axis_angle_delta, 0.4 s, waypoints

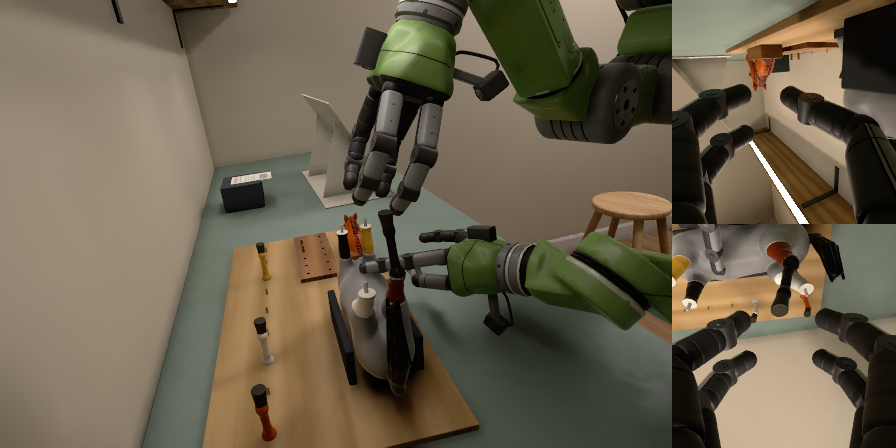R 593 -88 238, 40 -1 -91, 19 98 7, 48, tips 18 -32 147, 18 32 147, -18 32 146, -18 -32 146. L 492 -208 79, 35 -91 -22, 94 34 8, 21, tips 18 4 145, 18 -33 147, -18 -33 146, -18 107 125. Base. Camera 733 260 359, -24 -89 -38, -94 31 -12

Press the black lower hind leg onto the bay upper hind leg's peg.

right position: 0.3 -0.2 -0.2; rotation: -0.08 0.84 -0.53 0.1; gripper: 4.3; thumb: 0.0 0.5 0.0; index: 0.0 -0.5 0.0; middle: 0.0 -0.5 0.0; ring: 0.0 0.5 0.0
left position: -0.1 0.1 -1.3; rotation: -0.24 0.97 0.07 4.5; gripper: 2.2; thumb: 0.0 0.0 0.0; index: 0.0 0.0 0.0; middle: 0.0 0.0 0.0; ring: 0.0 -0.1 0.1
base: 0.0 0.0 0.0
